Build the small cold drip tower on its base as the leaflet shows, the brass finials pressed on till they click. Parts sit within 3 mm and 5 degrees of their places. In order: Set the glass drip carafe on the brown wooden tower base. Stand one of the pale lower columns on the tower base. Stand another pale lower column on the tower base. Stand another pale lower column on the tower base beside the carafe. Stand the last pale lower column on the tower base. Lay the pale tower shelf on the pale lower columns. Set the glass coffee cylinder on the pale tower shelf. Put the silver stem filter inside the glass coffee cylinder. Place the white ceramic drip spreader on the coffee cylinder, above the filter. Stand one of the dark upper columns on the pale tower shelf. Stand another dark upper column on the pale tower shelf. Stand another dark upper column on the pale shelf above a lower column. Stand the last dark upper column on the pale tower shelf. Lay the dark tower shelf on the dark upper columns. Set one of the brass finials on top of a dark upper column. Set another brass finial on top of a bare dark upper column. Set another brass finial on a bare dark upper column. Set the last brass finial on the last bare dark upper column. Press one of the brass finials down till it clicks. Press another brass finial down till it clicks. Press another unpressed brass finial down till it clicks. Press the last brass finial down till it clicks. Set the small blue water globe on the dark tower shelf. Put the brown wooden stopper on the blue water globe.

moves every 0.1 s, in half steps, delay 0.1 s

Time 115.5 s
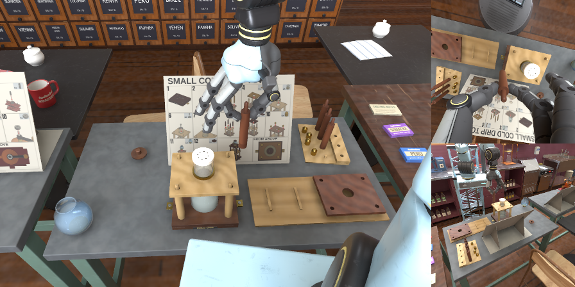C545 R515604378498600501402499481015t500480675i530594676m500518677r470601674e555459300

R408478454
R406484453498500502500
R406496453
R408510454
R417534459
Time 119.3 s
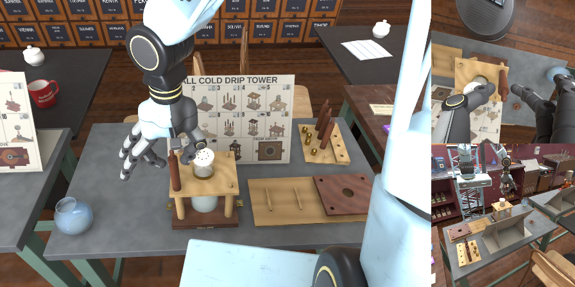C545 R476622359496600500402496481032t500471675i530610668m500526678r470614666e543465318

R500470498r500507494
R500452498i500508493r500503497
R502442500i500503497r500505496
R505440503i500502498
R511436506500498498500i500503497
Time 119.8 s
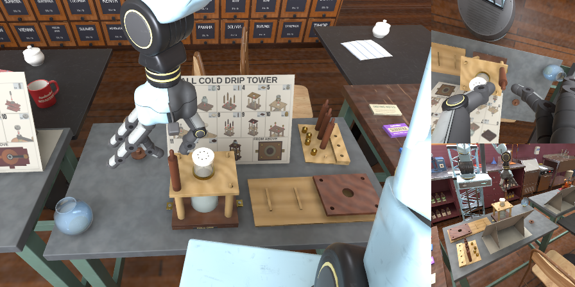C545 R476612359496600500402496480033t500471676i530621661m500527678r470622659e544462310

R529444515500496498500
R557464534i500505496
R580490548498496500500
R592512556498494500500
R592524556500492498500i500501499
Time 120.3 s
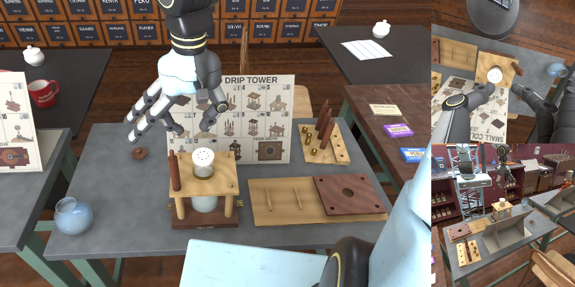C545 R490602367496600500403496477033t500471676i530624657m500527678r470625657e547458298

R592530556502492498500e544514538
R594532555502492498500
R596532555502492498500
R594532555502492498500
R592532558502492500500
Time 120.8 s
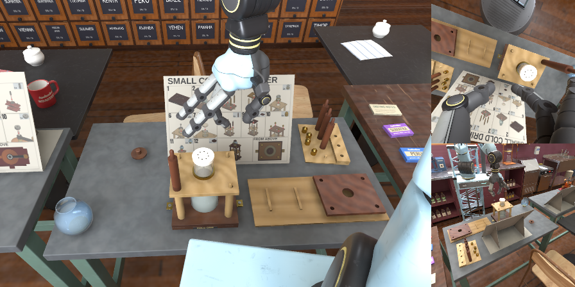C545 R518611384497600499405497469033t500471676i530625657m500527678r470625657e562463310

R592532558502492500500
R594532555502492498500
R592532554502490498500
R592532556502490498500
R594532555502492498500
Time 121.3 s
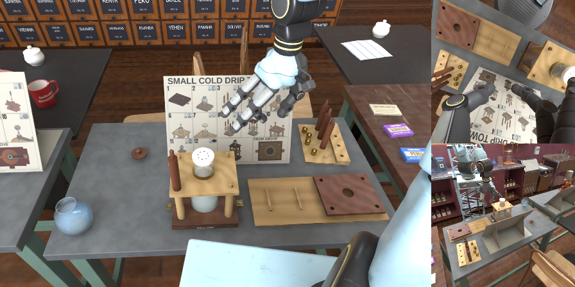C545 R541619397497600499408497461033t500471676i530625657m500527678r470625657e574470319

R592530556502492498500
R592530556502492498500
R592532556502492498500
R592532556502492498500
R592530556502492498500
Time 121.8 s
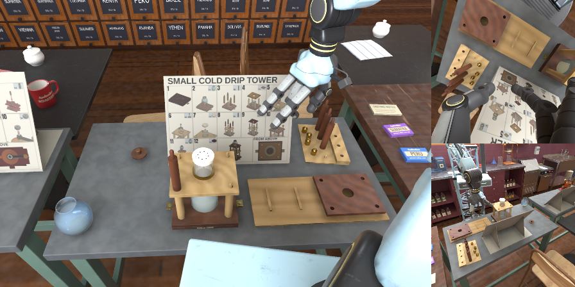C545 R566628412498600499411498454033t500471676i530625657m500527678r470625657e589480328

R592530556502492500500
R594532555502492500500
R592536556502494498500
R587542553502496498500e551560531
R569548544502496498500
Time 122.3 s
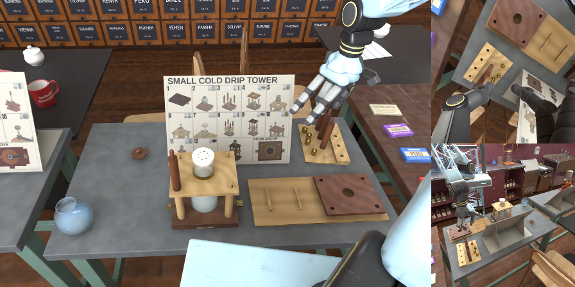C545 R591637427499600499415499448033t500471676i530625657m500527678r470625657e603494336

R544552526502496500500
R517542513
R505522503
R500504500
hold
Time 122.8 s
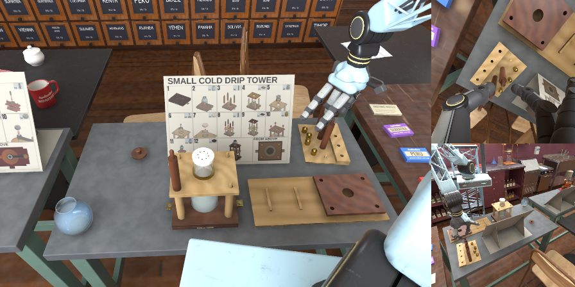C545 R600647432499600500416499446033t500471676i530625657m500527678r470625657e611505342

hold
hold
R499516504
R498534509500500498500
R497548507
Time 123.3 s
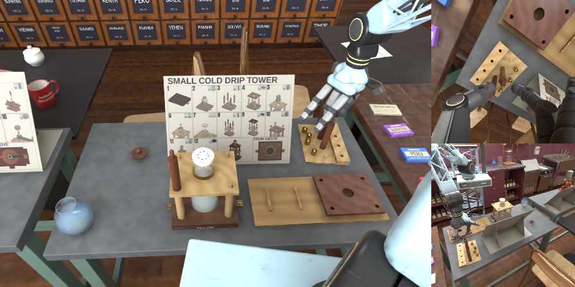C545 R600649432499600500416499446033t500471676i530625657m500527678r470625657e611505343

R498550502
R500546500
R500540500
R500524498
hold
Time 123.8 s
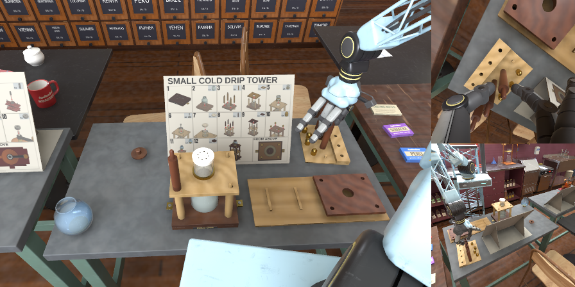C545 R600661433500600500416500446033t500471676i530625657m500527678r470625657e611512349

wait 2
Rt500502500m500498500
R500500500t500505500m500495500
Rt500505500m500495500
Rt500505500m500495500
Rt500505500m500495500
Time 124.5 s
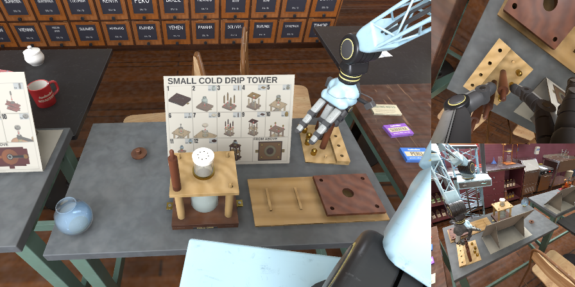C545 R600661433500600500416500446026t500475676i530625657m500523678r470625657e611513349

Rt500505500m500495500
Rt500505500m500495500
Rt500504498i500499501m500492497r500499501
Rt500512495i500495504m500479491r500496503
Rt500521490i500493506m500467483r500493506
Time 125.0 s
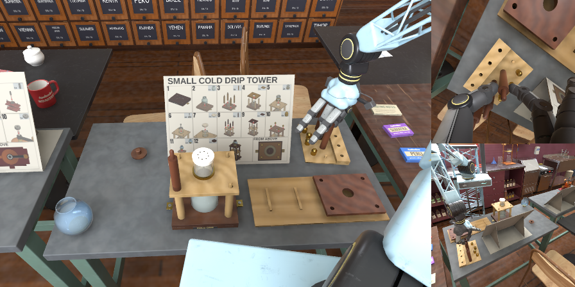C545 R600661433500600500416500446017t500479676i530624657m500519678r470624657e611513349

R500496500t500522490i500493506m500466482r500493506
R500478500t500523490i500492506m500465482r500492506
R500456500i500492506r500492506
R500430500i500492506r500492506
R497412496i500492505r500492505
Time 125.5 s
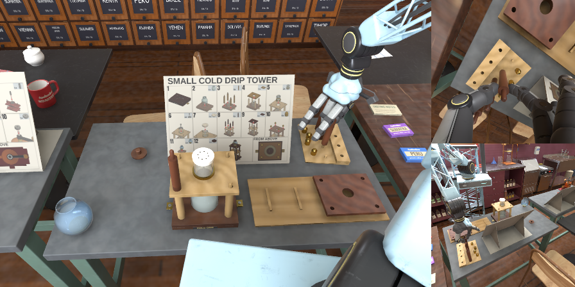C545 R599655433500600500416500446015t500480675i530613667m500518678r470613667e611510347

R482404491i500492505r500492505
R460406483
R436422475i500494503r500494503
R419442469498502502500
R408460465i500496502r500496502
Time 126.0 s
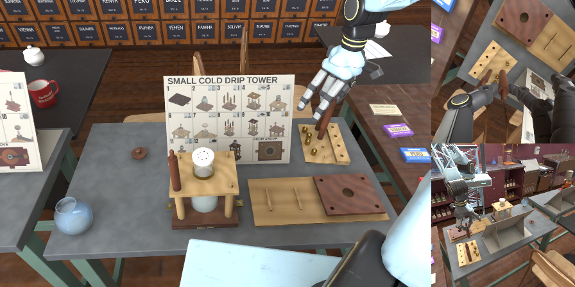C545 R589632429500600501416500446015t500480675i530602673m500518678r470602673e604495337

R403472463i500495502r500495502e460464483
R401478460
R401482460
R401482462i500497501r500497501
R399482462498502502500
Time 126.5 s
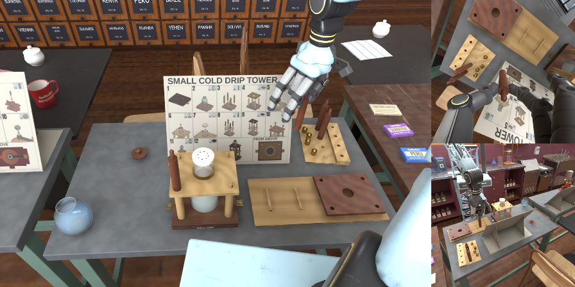C545 R563625419499600500415499447015t500480675i530596676m500518678r470596675e592484332

R399482462
R401482460
R401482460
R401482462
R401482462
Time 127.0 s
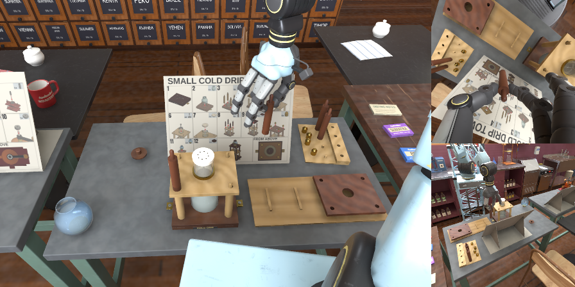C545 R536620408499600500415499448015t500480675i530594676m500518678r470594676e578476329

R401482460498502502500
R401482460
R401482462
R401482462
R401482462
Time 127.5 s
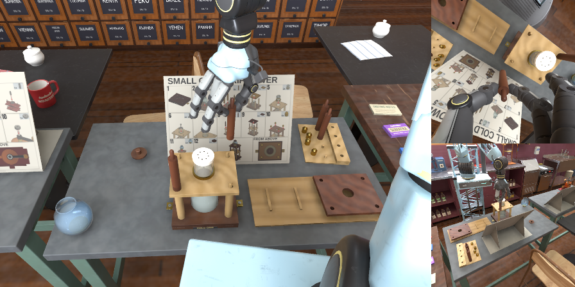C545 R509615398498600500414498449015t500480675i530594676m500518678r470594676e565472327

R401482460
R401484462e464498505
R403492463498502502500
R414502467
R441520477
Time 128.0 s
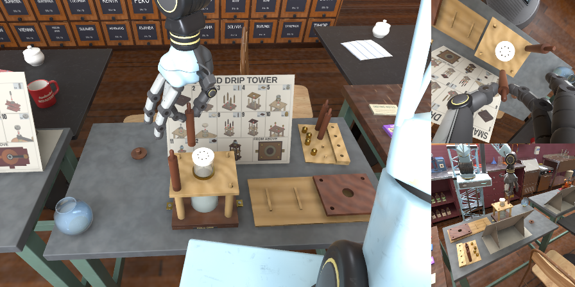C545 R482612388497600499414497450015t500480675i530594676m500518678r470594676e553470328

R469532488
R489524496
R498508498
hold
hold
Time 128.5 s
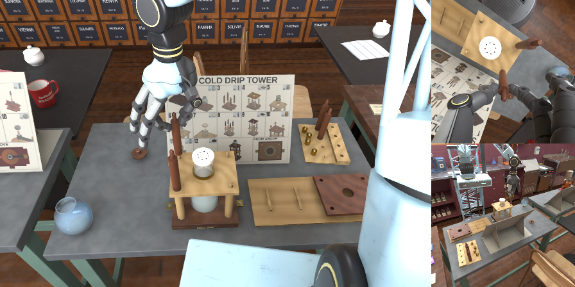C545 R476617385497600499414497450015t500480675i530594676m500518678r470594676e548473332

hold
R500504500
R500508500
R500510500
R500510500
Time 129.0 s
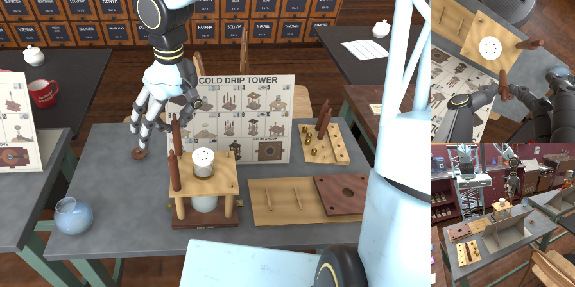C545 R476618385497600499414497449015t500480675i530594676m500518678r470594676e548473333

R500510500
R500510500
R500508500
R500508500
R500510500
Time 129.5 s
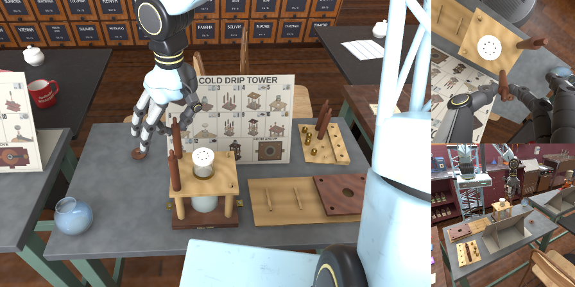C545 R476621385497600499414497450015t500480675i530594676m500518678r470594676e548474335

R500510500
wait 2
R500500500
hold
Rt500517493m500473488
Rt500506498m500490497
Rt500499500m500500501
Rm500501500
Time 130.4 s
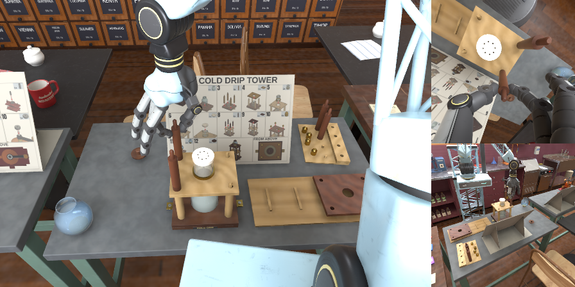C545 R475622385497600499414497450016t500480675i530594676m500519678r470594676e547475336

Rt500499500
Rm500500499
Rt500497500m500502499
Rt500493500i500510495m500506500r500510495
Rt500492500i500517491m500507500r500517491
Rt500495500i500517491m500505500r500517491
Ri500516489m500502500r500516489
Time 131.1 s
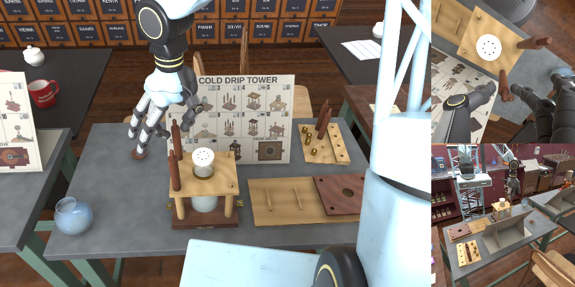C545 R475622385497600499414497450032t500471676i530609669m500527678r470609669e547475336

Ri500514490r500514489
R500496500i500511491r500511491
R502480500
R502460500i500502498
R502448498i500505496r500502499
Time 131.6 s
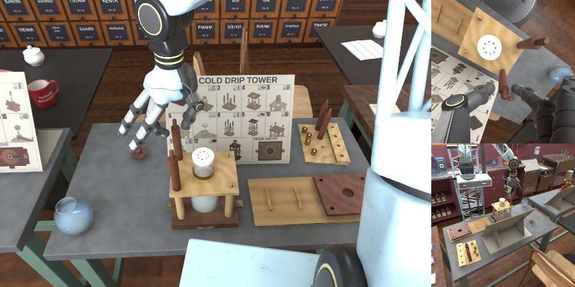C545 R476620385497600499414497450033t500471676i530620661m500527678r470623658e548474335

R500444500i500505496
R504440501500502500500
R514438508500506500500
R539444521500512498500i500501499
R564456537498516498500
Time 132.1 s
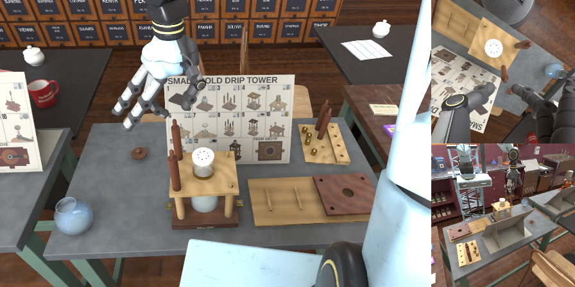C545 R479602387497600500411497454033t500471676i530623658m500527678r470625657e551467322

R580476548498518500500
R589494550500520500500
R592506554500524498500
R592510554500524498500
R592510554500526498500
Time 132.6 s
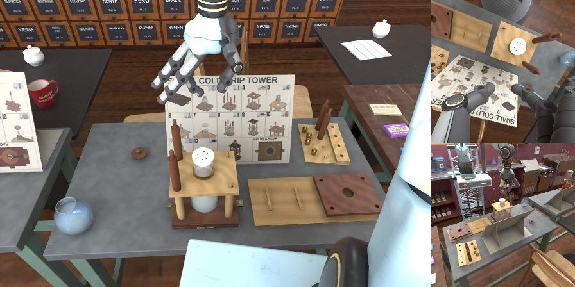C545 R500600399497600499405497470033t500471676i530623658m500527678r470625657e557467320

R593510551500526498500
R591510552500528498500
R591512552500528498500
R591510552502528498500
R592510554502530500500
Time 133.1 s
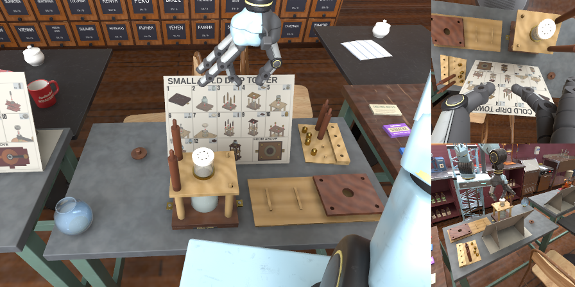C545 R525603413498600499400497495033t500471676i530623658m500527678r470625657e565470324

R591510552500530500500e535520524
R592512554500530498500e535524526
R592510554502530498500
R591510552502528498500
R591512552502528498500
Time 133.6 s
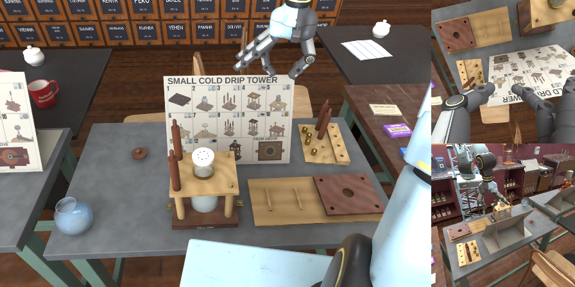C545 R553606429498600499403498525033t500471676i530623658m500527678r470625657e575477332

R592516554500530498500
R589520552500530498500
R587524553502528498500
R587530551502526498500
R585536549502526500500
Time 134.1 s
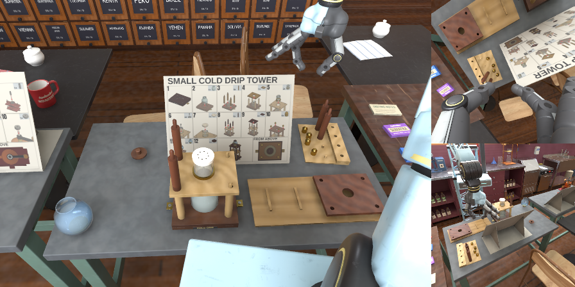C545 R577612443498600499414499550033t500471676i530623658m500527678r470625657e583487342

R582546547502526500500
R576556545502524498500
R567568540502522498500
R558580536502522498500
R544590526502520500500
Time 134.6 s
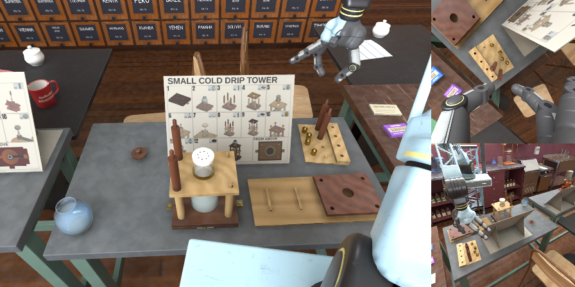C545 R596626454499600499426499567033t500471676i530623658m500527678r470625657e589499352

R528594519502518500500
R514580510502512498500
R503560504502508498500
R498532498
hold
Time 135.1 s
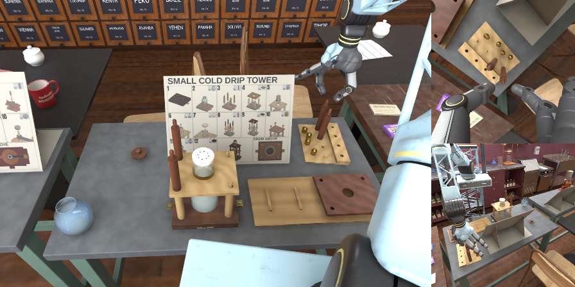C545 R602646457499600500435500576033t500471676i530623658m500527678r470625657e592512361

hold
hold
hold
hold
R503518504
R503536506
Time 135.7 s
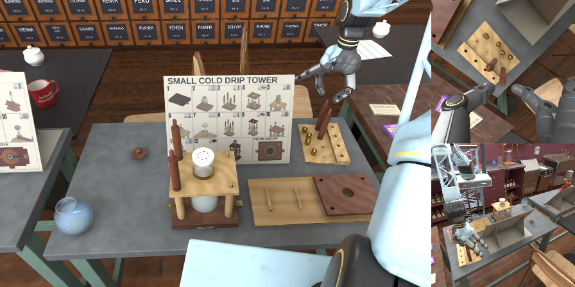C545 R601647457499600500435500576033t500471676i530623658m500527678r470625657e592512361

R503550504
R500548502e509526513
R500546500e509526513
R500540500e506522511
R500524500
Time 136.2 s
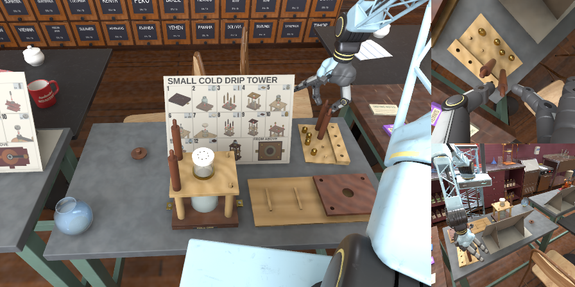C545 R602660458499600500435500576033t500471676i530623658m500527678r470625657e594520365

hold
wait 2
R500500500t500501500m500499500
Rt500504500m500495500
hold
Rt500504500m500495500
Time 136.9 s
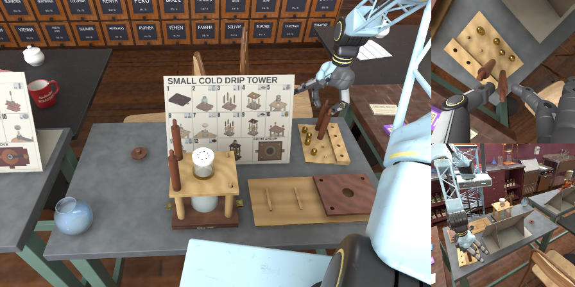C545 R602662458499600500435500576031t500472676i530623658m500526678r470625657e594521366

Rt500504500m500495500
Rt500504500m500495500
Rt500504500m500495500
Rt500499500m500499500
Rt500507497i500499500m500487495r500498502
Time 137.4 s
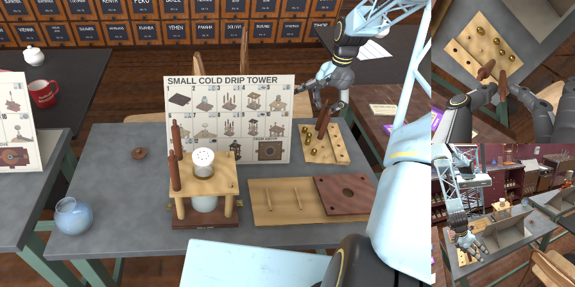C545 R602662458499600500435500576019t500477676i530623658m500520678r470625657e594521366

Rt500516493i500496503m500474488r500495505
R500496500t500523490i500493506m500466482r500491508
R500478500i500493505r500491507
R500454498t500522491i500495504m500468484r500492506
R500426498i500495503r500492506
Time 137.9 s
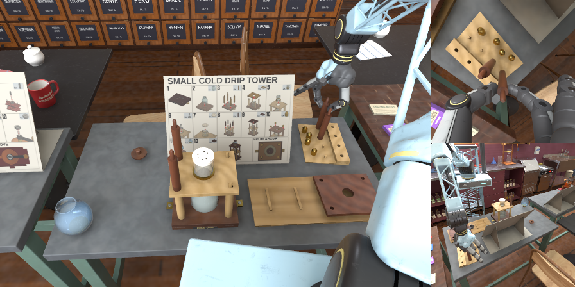C545 R602658458499600500435499576015t500479675i530613667m500517677r470615665e594520366

R500408498i500494504r500492505
R498394500500500500500m500467483r500492505
R498390498i500494504r500495503
R497390494500500500500r500494503
R489396486
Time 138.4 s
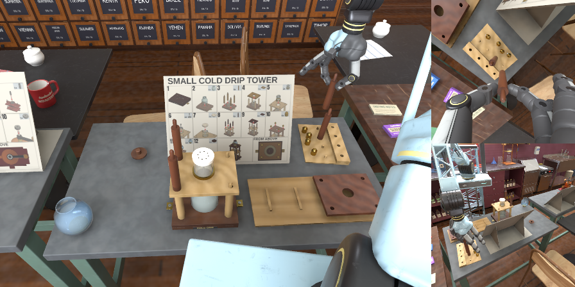C545 R602632457500600501435499576015t500479675i530605672m500517677r470605672e591507358

R469412465
R449432445i500500499r500495502
R434454429
R428474420i500499500r500495502
R425488418498498502500i500495502e473446442
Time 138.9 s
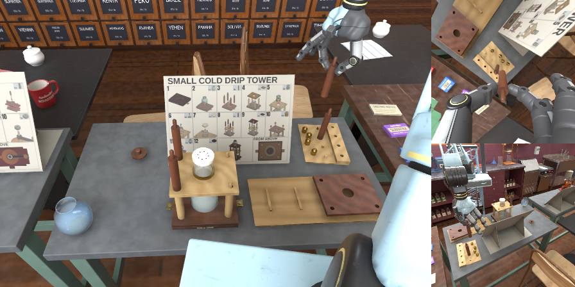C545 R590613445500600502435499576015t500479675i530603673m500517677r470597675e584489344

R423494419i500494503e473452446
R425496418
R423498419i500495502
R423498419500500502500
R425498418
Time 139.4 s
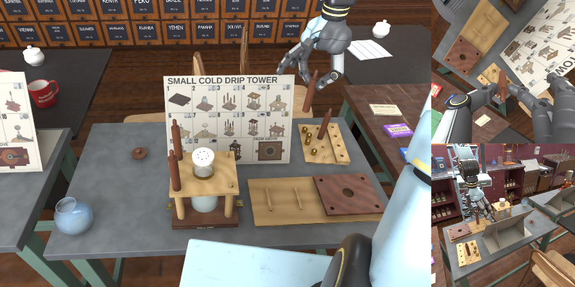C545 R569612423499600502434498575015t500479675i530596676m500517677r470595676e575475329

R425498417
R423498419
R423498419
R425496418
R425498418
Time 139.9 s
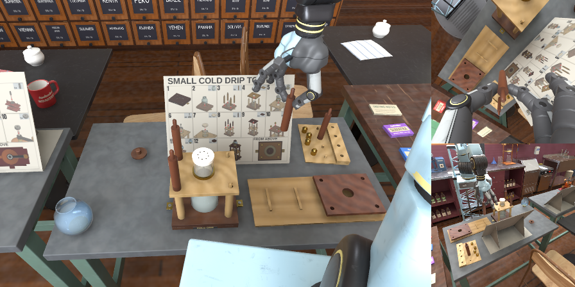C545 R546611398499600502434497575015t500479675i530594676m500517677r470595676e561464312

R423498419498500502500
R423498419
R425496418
R425496418
R426500420
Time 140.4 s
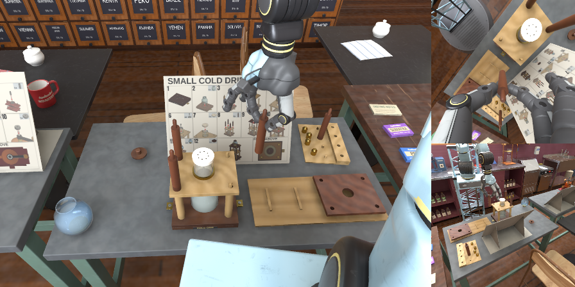C545 R528611379498600502435497576015t500479675i530594676m500517677r470595676e552459300

R426508422500498502500
R434516429
R454528450
R475536474
R490528492
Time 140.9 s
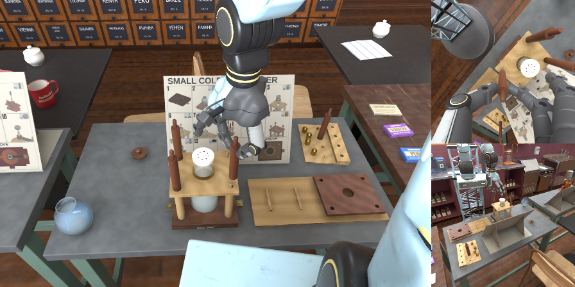C545 R511615361498600503434497575015t500479675i530594676m500517677r470595676e544457291

hold
hold
hold
hold
R500504500
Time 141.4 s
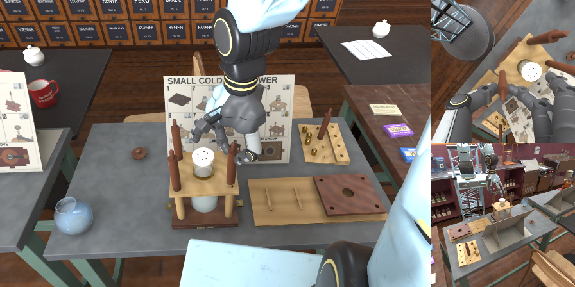C545 R511617361497600502434496575015t500479675i530594676m500517677r470595676e545457294

R500508498
R500512500
R500512500
R502510500
R502510500
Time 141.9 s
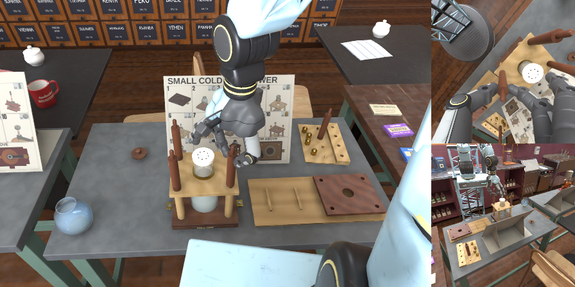C545 R510620360497600502434496575015t500479675i530594676m500517677r470595676e545458297

R502510500
R500510500
R500506500
hold
hold
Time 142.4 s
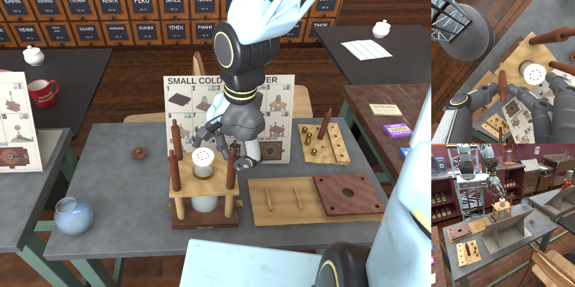C545 R511622360497600502434496575015t500479675i530594676m500517677r470595676e545459300

Rt500511496m500483493
Rt500501500m500499500
Rt500499500m500501500
hold
Rt500499500
Rt500499500m500500499
Rt500495500i500502499m500504500r500502499
Rt500492500i500515492m500508500r500515492
